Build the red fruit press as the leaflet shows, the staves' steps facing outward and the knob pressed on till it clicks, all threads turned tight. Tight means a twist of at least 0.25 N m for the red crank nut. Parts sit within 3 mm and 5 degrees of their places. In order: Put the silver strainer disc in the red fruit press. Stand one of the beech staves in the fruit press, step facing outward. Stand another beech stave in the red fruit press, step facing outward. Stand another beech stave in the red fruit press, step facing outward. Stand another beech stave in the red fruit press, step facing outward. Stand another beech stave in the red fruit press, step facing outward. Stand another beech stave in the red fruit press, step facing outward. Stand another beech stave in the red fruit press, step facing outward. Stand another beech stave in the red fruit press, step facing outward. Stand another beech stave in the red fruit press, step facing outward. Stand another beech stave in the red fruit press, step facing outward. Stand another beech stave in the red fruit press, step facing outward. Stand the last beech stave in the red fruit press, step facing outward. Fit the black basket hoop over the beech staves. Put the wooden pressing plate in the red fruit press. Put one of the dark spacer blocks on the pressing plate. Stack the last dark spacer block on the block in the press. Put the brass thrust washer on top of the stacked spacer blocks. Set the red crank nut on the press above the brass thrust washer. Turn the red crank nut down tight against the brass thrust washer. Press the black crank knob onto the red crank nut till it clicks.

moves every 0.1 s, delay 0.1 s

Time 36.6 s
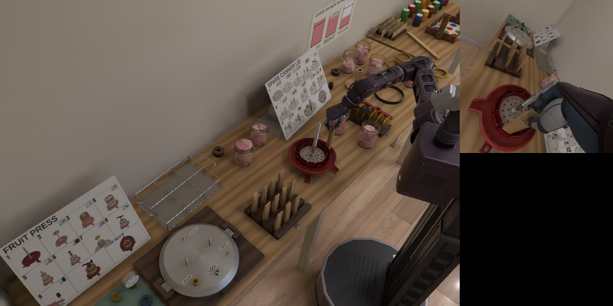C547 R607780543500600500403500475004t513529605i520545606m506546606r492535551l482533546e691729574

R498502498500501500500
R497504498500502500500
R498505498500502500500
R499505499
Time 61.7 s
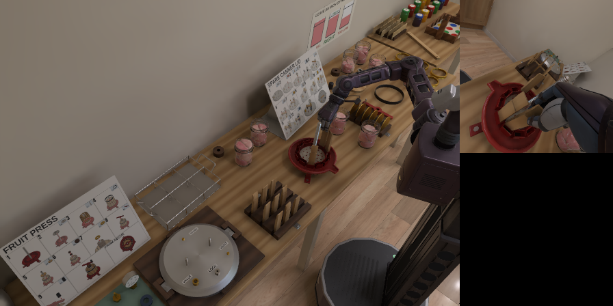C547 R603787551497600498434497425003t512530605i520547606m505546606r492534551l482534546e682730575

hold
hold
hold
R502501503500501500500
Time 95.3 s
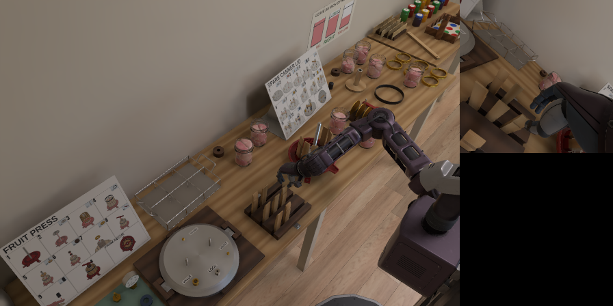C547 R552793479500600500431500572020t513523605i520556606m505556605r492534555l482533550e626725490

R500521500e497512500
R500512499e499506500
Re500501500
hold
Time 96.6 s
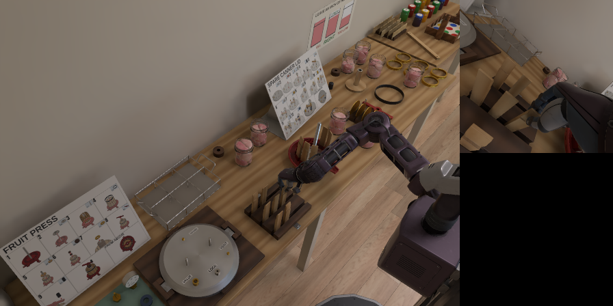C547 R552800479500600500430500572005t513530605i520547606m505547606r492534555l482533550e625729490

Rt500506498i499496498m500498498
R501486499t501508497r500500498l500500498
R503461500500499500500m500500499
R515449503500497500500t501506498i499498499r500500498l500500498
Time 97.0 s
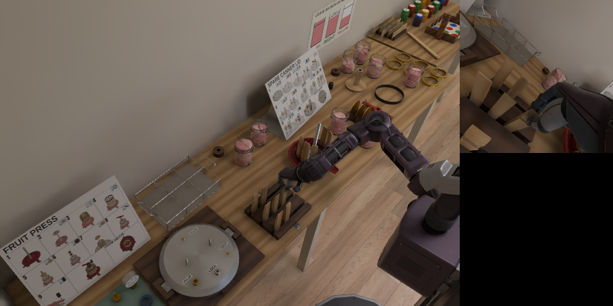C547 R552798479500600500430500572004t513529605i520545605m506546605r492534555l482533550e625728490

R535454508500493500500i499497499r500500498l500501498e548473510
R550467516500491500500e564482511
R556473521500489500500e575491508
R553476528500489499500e574499502
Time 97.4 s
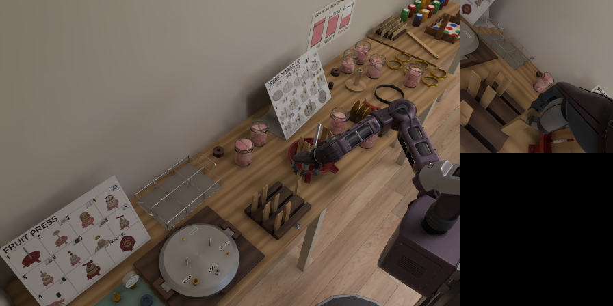C547 R567779484500600500424500565004t513530604i520546606m506547605r492534552l482534547e643718493

R547476536500488499500e569503496
R540476544500488499500
R535475548500488500500
R533475550500488500500
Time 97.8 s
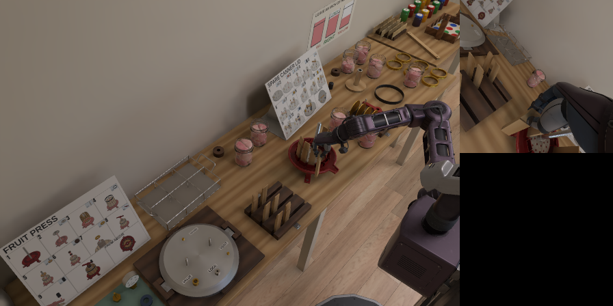C547 R586769500500600500414500551004t513530604i520546606m506547605r492534552l482534547e671719492

R532476551501488500500
R532477552501488499500
R532476551501488499500
R528490544500489499500
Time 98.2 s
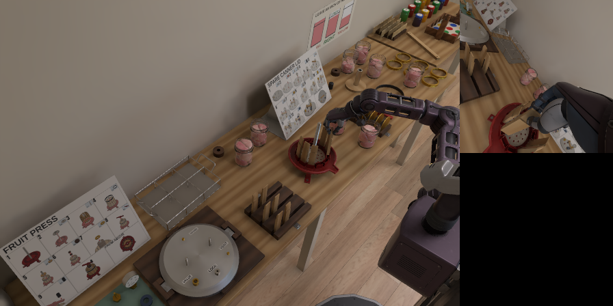C547 R599760521500600500407500537004t513530604i520546606m506547605r492534552l482534547e682722489

R520517532501492500500e500504501
R511537519501495500500
R504542509
R501540504
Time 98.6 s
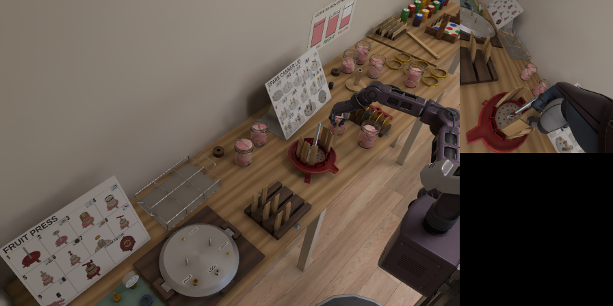C547 R607767533500600500404500527004t513530604i520546606m506547605r492534552l482534547e683724489

R499536503
R499526502
R499513500
hold
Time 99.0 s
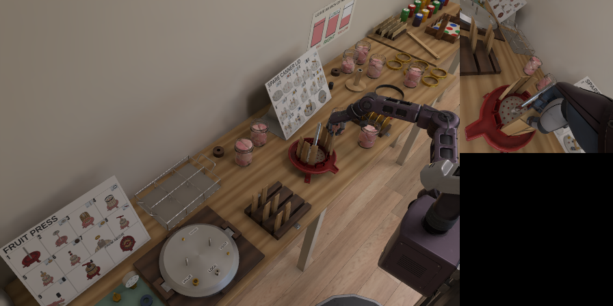C547 R607780535500600500404500527004t513530604i520546606m506547605r492534552l482534547e682728490

hold
R500498498
R499499499t501505499m499497499r499501499
R497502500500502500500
R494505500500504500500
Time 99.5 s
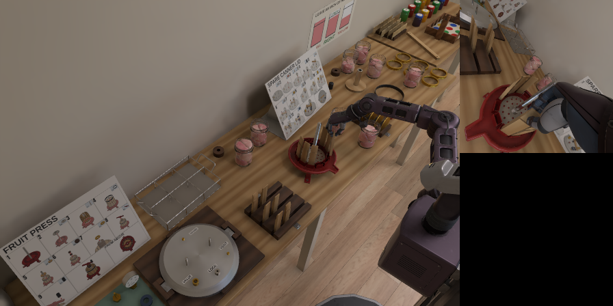C547 R606781535500600500404500527004t513530604i520546606m505547605r492535551l482534547e681728490

R495504500
hold
hold
hold
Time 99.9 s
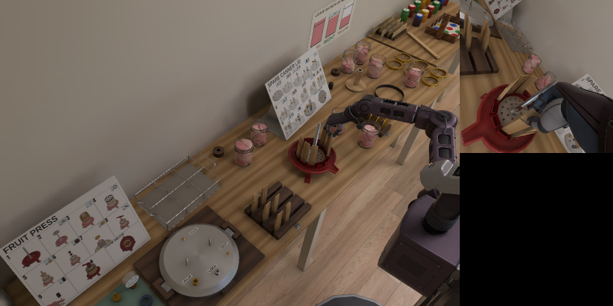C547 R605782535500600500405500530004t513530605i520546606m505547605r491535551l482534547e680728491

R501500498500499500500
hold
R501501498500499500500
R500502498
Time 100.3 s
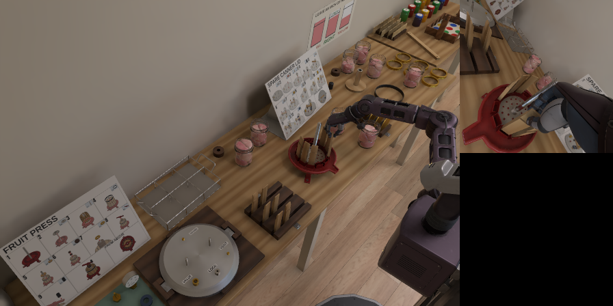C547 R605782535500600500404500529004t513530605i520546606m505547605r491535551l482534547e680729491

R500504498
R500506499
R501508499
R502510498501500501500
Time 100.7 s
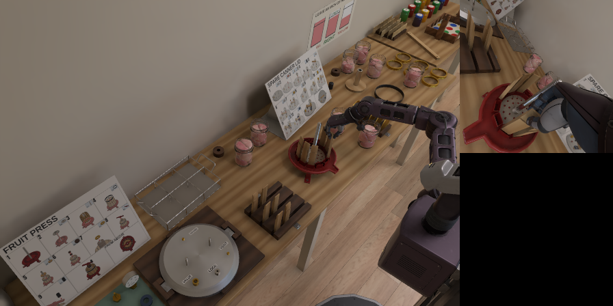C547 R606784535500600500404500529004t513530605i520546606m505547605r491535551l482534547e680729491

R503510498501500502500
R503509498501500503500
R502506498
hold
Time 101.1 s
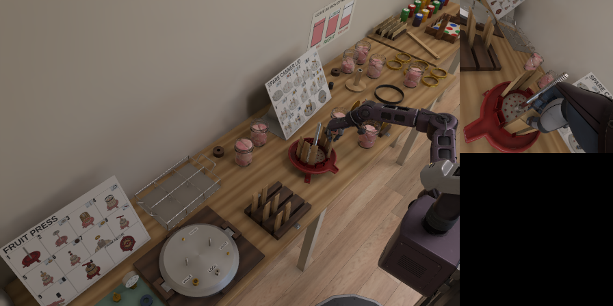C547 R606788535497600501404497529004t513530605i520546606m505546605r491535551l482534547e682731490

hold
R499499499t500504499i500498499m500499499
Rt500501500i500499500m500499500
Rt500499500i500501500m500501500
Rt500497500i500503500m500503500
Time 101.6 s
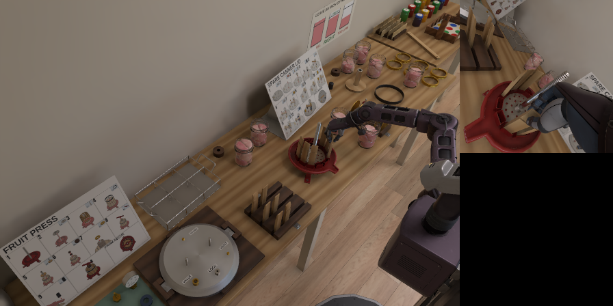C547 R607789535497600501404497529004t513529605i520546606m505547605r491535551l482534547e682731490

Rt500495500i500505500m500505500
Rt500493500i500509500m500508500r500500502l500500501
Rt500496500l500499502
Rl501499502
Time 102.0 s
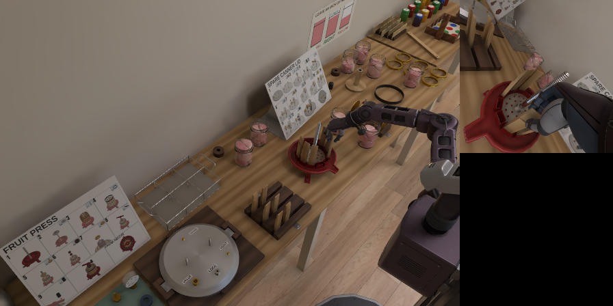C547 R607789535497600501404497529015t512524605i520551606m505552605r491535551l482534547e682731490

Rr500500502l501499502
hold
Rl500500501
Rr500499501
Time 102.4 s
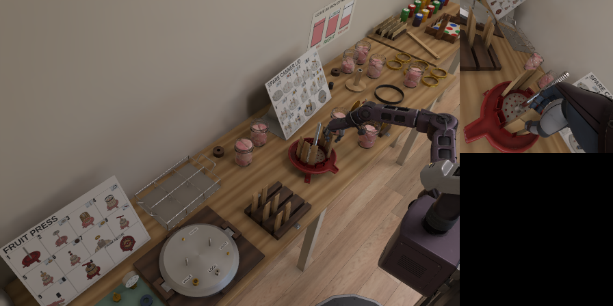C547 R607789535497600501404497529021t512523605i520556606m505556605r491535554l482533549e682731490

R499495498
R498474496
R495455490500501500500e505486497
R486464472500504499500
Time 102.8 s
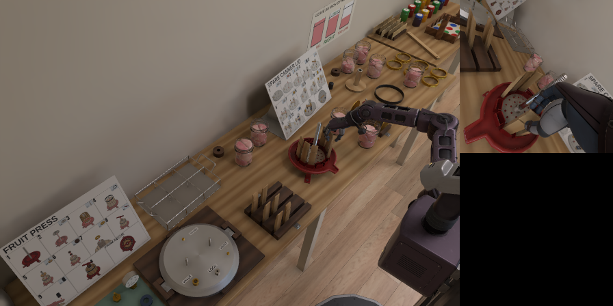C547 R606785534497600501404497529021t512523605i520556606m505556605r491534555l482533550e683730490

R475486454500508499500
R467503446500509499500
R462509446499510500500
R456511451499510500500
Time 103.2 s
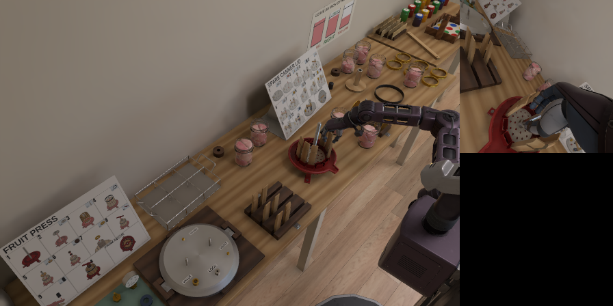C547 R597777519498600502407498537021t512523605i520556606m505556605r491534555l482533550e683726489

R450511457499511500500
R445511464499511500500e440489510
R442512468499511500500e432491506
R441511470500510500500e429494500
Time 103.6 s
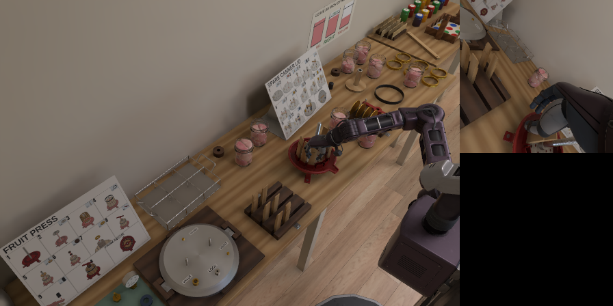C547 R581781504499600501413499549021t512523605i520556606m505556605r491534555l482533550e664722494

R442511471500510500500
R442510471500510500500
R442510471499510500500
R441510470499510500500e432507475
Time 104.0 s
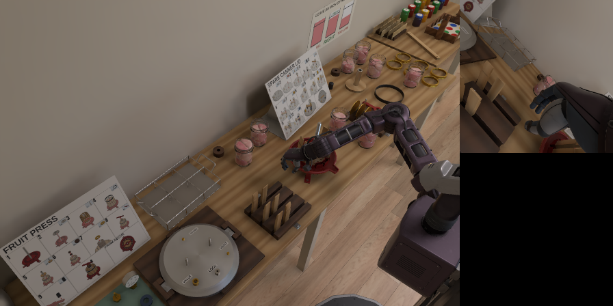C547 R557786492500600501420499561021t512523605i520556606m505556605r491534555l482533550e635722492

R445510472500510500500
R465506481
hold
R500499500500501501500
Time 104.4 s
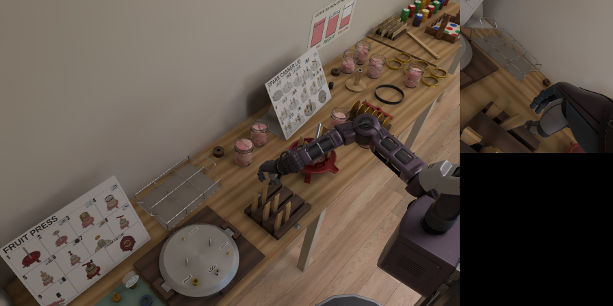C547 R533790480501600500430501571021t512523605i520556606m505556605r491534555l482533550e612725482

hold
hold
R500511499
R501521499
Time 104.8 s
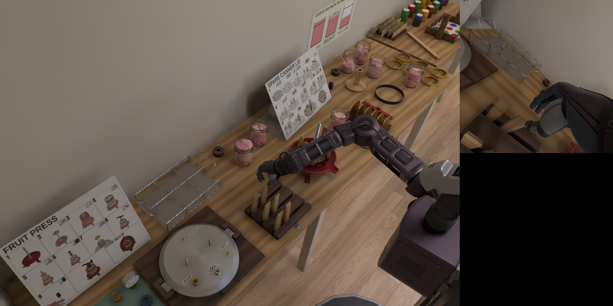C547 R532790480500600500430500572021t512523605i520556606m505556605r491534555l482533550e611725482

R501525500
R500520500
R500512499
R500504498
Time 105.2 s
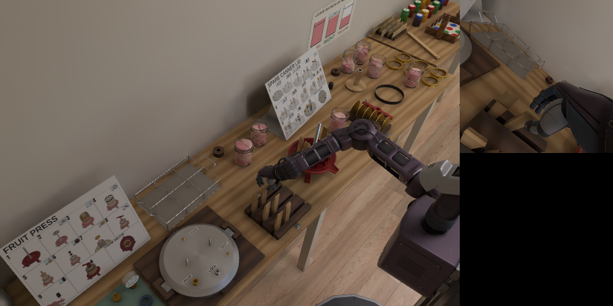C547 R533798481500600500430500572021t512523605i520556606m505556605r491534555l482533550e611731482

hold
hold
hold
Rt500506500i500493500m500495500
hold
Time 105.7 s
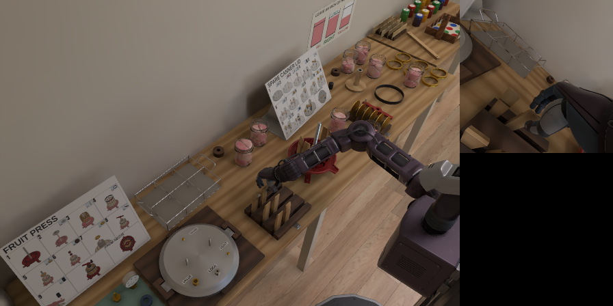C547 R533800481500600500430500572020t512523605i520556606m505556605r491534555l482533550e610732482

Rt500506500i500493500m500495500
Rt500506500i500493500m500495500
Rt500506500i500493500m500495500
Rt500506500i499494499m500494500
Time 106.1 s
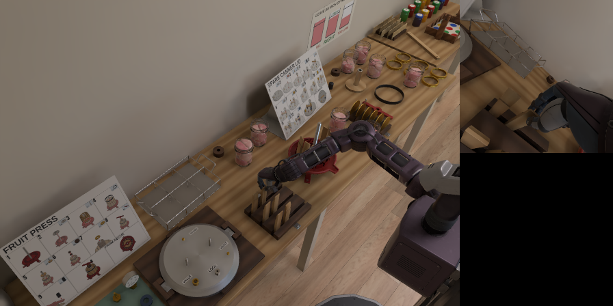C547 R533800481500600500430500572005t513530605i521547607m505549606r491534555l482533550e610732482

Rt500501499i499498498m500494499
Rt501507497i499494498m500498498
Rt501509497r500500498l500500498
Rm500500499
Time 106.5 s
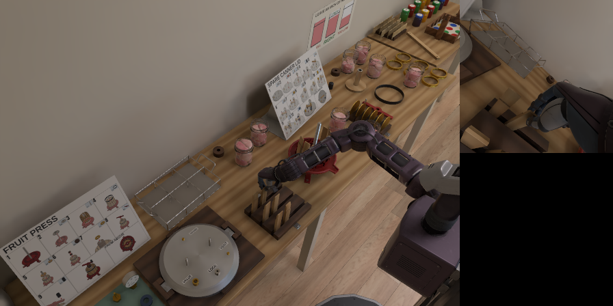C547 R533800481500600500430500572004t512529605i521545606m505546605r491534555l482533550e610732482

R501485500r500500498
R501461501500499500500r500500498l501501498e506474502
R505447513501497500500
R512454532501493500500
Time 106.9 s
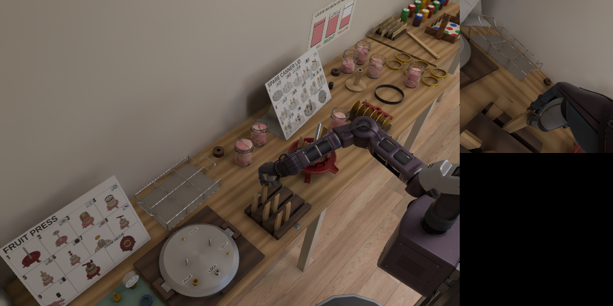C547 R533790481500600500430500571003t512530605i521545606m505548606r491534552l482533547e612727483

R517465548500490500500i498496499m500496499r500501499
R519472556499489500500
R519474557500488500500
R519475557501488500500
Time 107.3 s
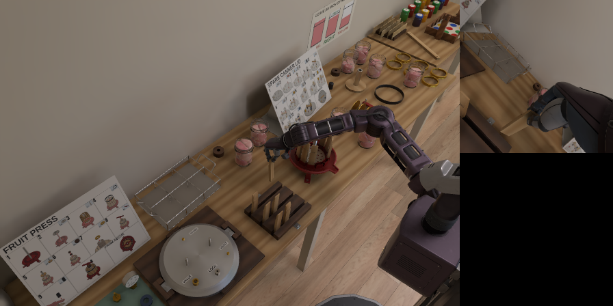C547 R540776501500600499421500561003t512530605i521545606m506547606r492535551l482534546e624721488

R520475556501488500500
R521476555501488500500e511501504
R526476553501488500500
R534474549501487500500
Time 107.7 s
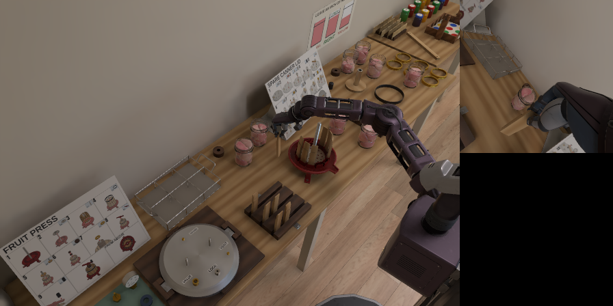C547 R548767525500600500412500547003t512530605i520545606m506547606r492535551l482534546e632722491

R543476542501487499500
R549476535501488499500
R545491527501490500500
R533518517500493500500
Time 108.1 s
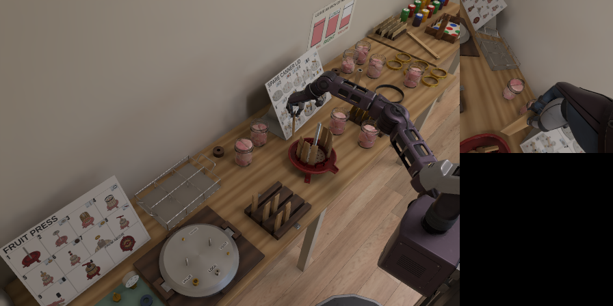C547 R564758540500600500406500533003t512530605i520545606m506547606r492535551l482534546e637722493

R519538508500496499500
R508543501e511519503
R502539496t503508498m499496498e508515502
R501536494
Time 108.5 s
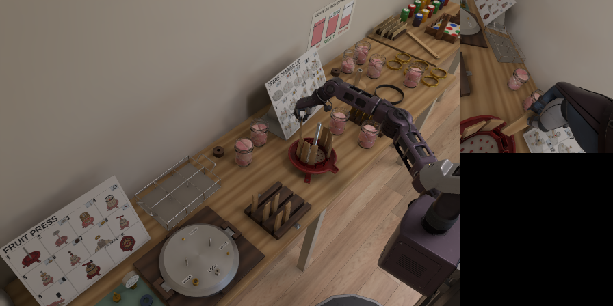C547 R573772545500600500404500527003t512530605i520545606m506547606r492535551l482534546e643729495

R501525495
R501512497
hold
hold
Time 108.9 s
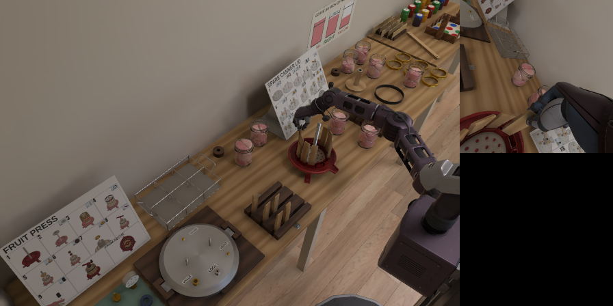C547 R573781544500600500404500527003t513530605i520545606m505547606r492535551l482534546e645734495

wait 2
R498502498500503500500
R496505498500505500500
R496504497
hold
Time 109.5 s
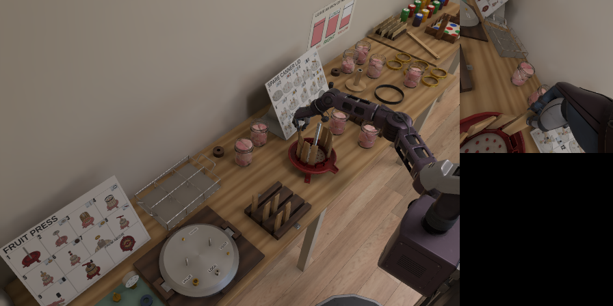C547 R573782544500600500405500530003t513530605i520545606m505547606r492535551l482534546e645734495

hold
R501499499
Rt501509498m500498499
R500499499500501500500
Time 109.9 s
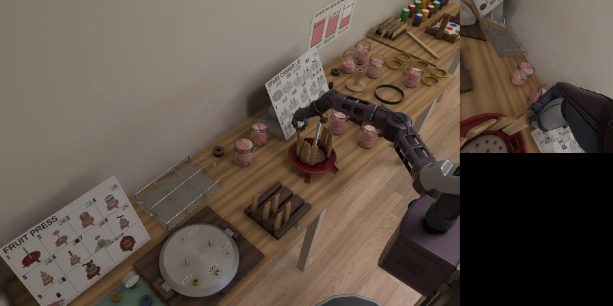C547 R572782544500600500405500531003t513530605i520545606m505547606r492535551l482534546e645734495

R500500498500503500500
hold
R500501498
R500503499
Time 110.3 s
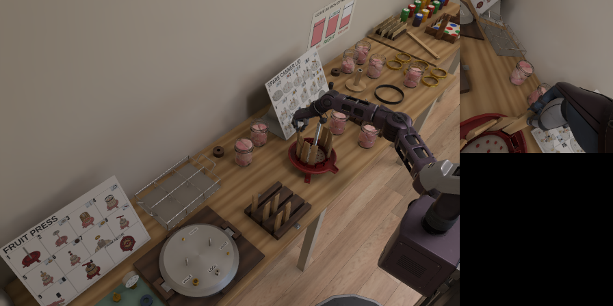C547 R572782544500600500406501534003t512530606i520545606m505547606r492535551l482534546e645734495

R500505499
R501507498500500501500
R504509498500500503500
R506510499500500505500
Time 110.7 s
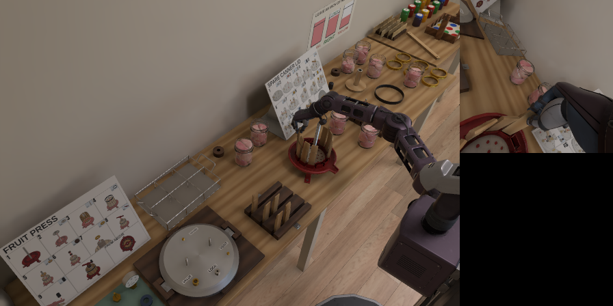C547 R572785544500600500406500534003t512530606i520545606m505547606r492535551l482534546e645735495

R507510499500500506500
R505507499500500505500
hold
hold
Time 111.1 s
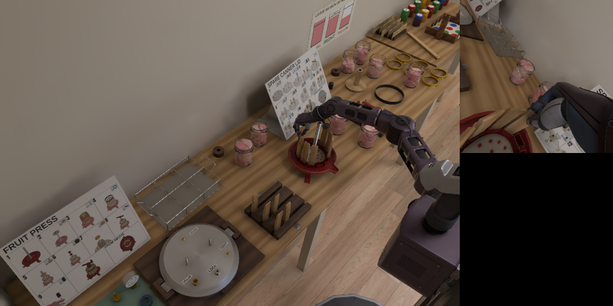C547 R574789544493600500406493534003t512530606i521545606m505547606r492535551l482534546e650738495

R500499498
hold
Rt501506498i499497499
Rt500502500i500499500m500499500
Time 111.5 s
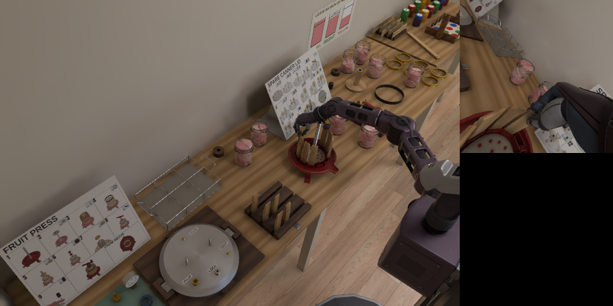C547 R575789544492600500406493534003t512530606i521545606m505547606r492535551l482534546e650738495

Rt500499500i500501500m500501500
Rt500497500i500504501m500504500
Rt500496500i500507501m500506500
Rt501491499i500514499m500509500r500500502l500500501
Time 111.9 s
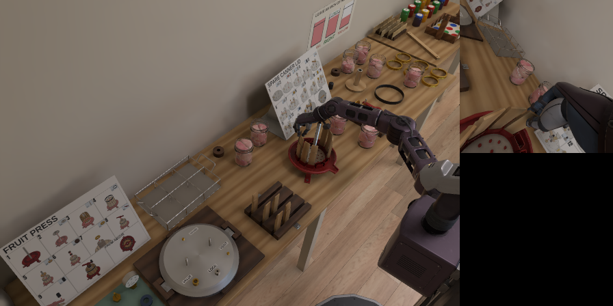C547 R574789544492600500406493534006t512528606i520545606m505549606r492535551l482534546e650738495

Rt501495499i499510499m500505500r500499502l500499502
Ri500506498r500499503l500499502
Rt500501499i500501499r500500502l500499502
Rr500500502
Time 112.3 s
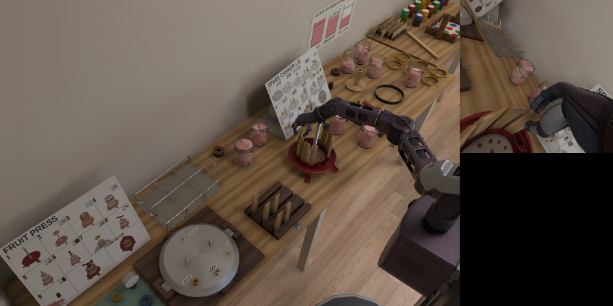C547 R574789544492600500406493534022t513522605i520556606m505556606r492534553l482533548e650738495

Rl500500501
hold
R500495499
R500474498
R499454494500501500500
R495458477500503499500
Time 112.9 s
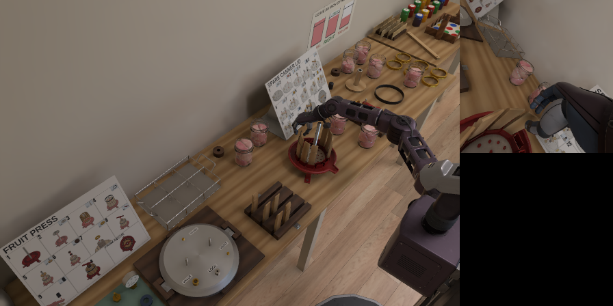C547 R574785544492600499406493534020t513523604i520556605m505556606r492534555l482533550e651737495

R490477458500506499500e518477499
R487496445500508499500
R486507440500509499500
R485512438499510498500
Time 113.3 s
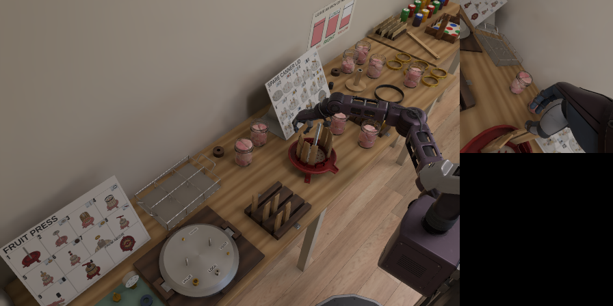C547 R571775530494600501409494540020t513523604i520556605m505556606r492534555l482533550e657728495

R484513438499510498500
R484513438499510499500
R485513438499509499500
R485512439499509499500e469500498
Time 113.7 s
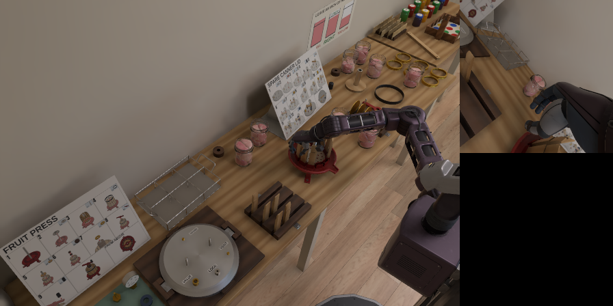C547 R565780505496600501415496552020t513523604i520556605m505556606r492534555l482533550e653727495

R484513438499509498500e461501496
R484513440499510498500e456501493
R485513439499510498500e450493488
R485513438499509499500e442480479
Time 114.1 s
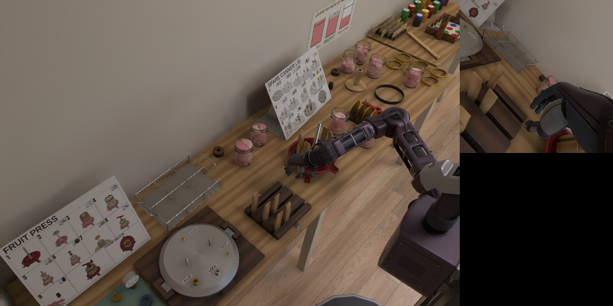C547 R559785484498600501421498561020t513523604i520556605m505556606r492534555l482533550e638728494

R486511442500509499500e441472472
R491507462e461479478
R497502486
hold
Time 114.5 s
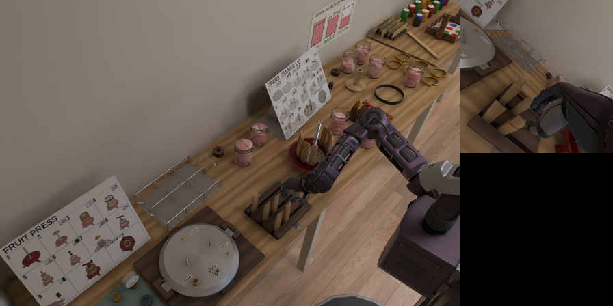C547 R553790459500600501430499571020t513523604i520556605m505556606r492534555l482533550e617719485

hold
hold
R499510498e496501498
R500521499e492503496
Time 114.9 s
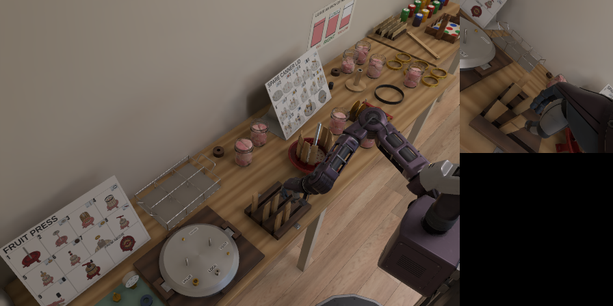C547 R553790460500600500430500571020t513523604i520556605m505556606r492534555l482533550e617719484

R500525499e492508497
R500521499e494512499
R500512499e497509500
Re499504500
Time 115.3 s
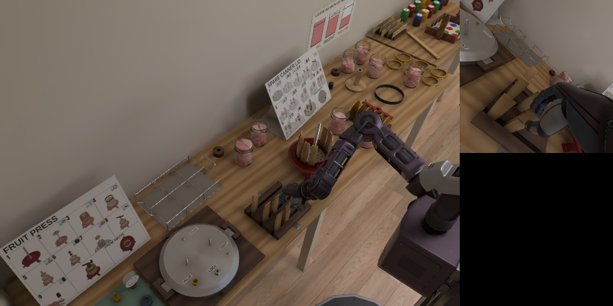C547 R553799460500600500430500571020t513523604i520556605m505556606r492534555l482533550e614722483

hold
hold
hold
Rt500504500i500494500m500494499
hold
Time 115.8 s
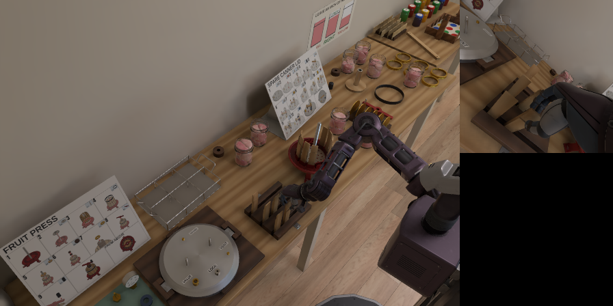C547 R553800460500600500430500571020t513523604i520556605m505556606r492534555l482533550e613723483

Rt500504500i500494500m500494500
Rt500504500i500494500m500496500
Ri500494500m500495500
Rt500504500i500494500m500495500
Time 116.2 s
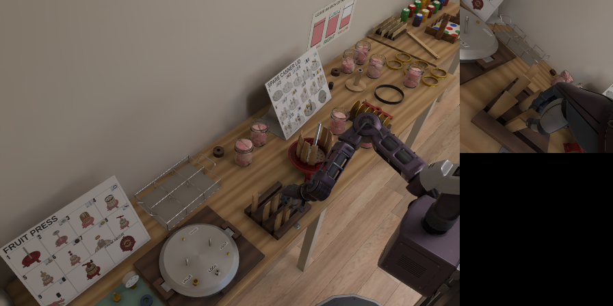C547 R553800460500600500430500571009t513528604i520549606m505549605r492534555l482533550e613723483

Rt500501500i500495499m500495500
Rt500502499i499497499m500499499
Rt500506498r500500498l501500499
Rm500500499l501500498
